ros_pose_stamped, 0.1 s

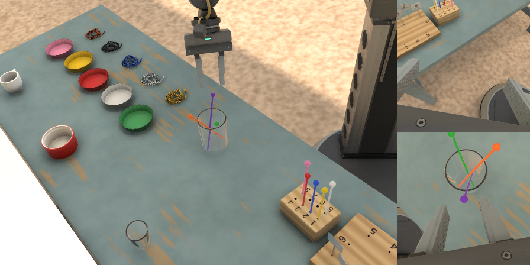R 284 -567 163, 45 4 -89, 17 -98 4, 40. L 444 29 288, 7 -73 -68, -99 3 -14, 110. Camera 1066 -449 834, -66 -15 -73, -9 99 -12
right_pose: {position: {x: 0.2842, y: -0.5674, z: 0.1633}, orientation: {x: -0.968, y: -0.088, z: -0.234, w: 0.001}}
right_gripper: {position: 0.0400}
left_pose: {position: {x: 0.4445, y: 0.0288, z: 0.2879}, orientation: {x: 0.618, y: -0.675, z: 0.322, w: 0.242}}
left_gripper: {position: 0.1100}

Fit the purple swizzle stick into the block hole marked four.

right_pose: {position: {x: 0.2871, y: -0.5676, z: 0.1581}, orientation: {x: -0.968, y: -0.088, z: -0.234, w: 0.001}}
right_gripper: {position: 0.0330}
left_pose: {position: {x: 0.4446, y: 0.0288, z: 0.2879}, orientation: {x: 0.618, y: -0.675, z: 0.322, w: 0.242}}
